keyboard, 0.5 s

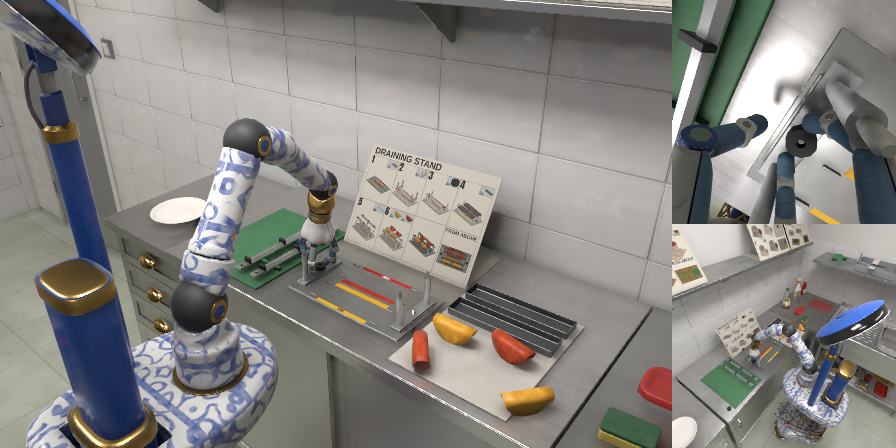R -92 875 1420, -14 98 14, 73 19 -66, 39, tips 0 -26 147, 24 14 147, -24 16 147. Base. Camera 1816, -2 47 88, 100 4 0

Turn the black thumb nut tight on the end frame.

> d40 f7 s5 x3 thumb 0 -1 0 index -1 -1 0 middle -1 2 0 B 0 0 0.1
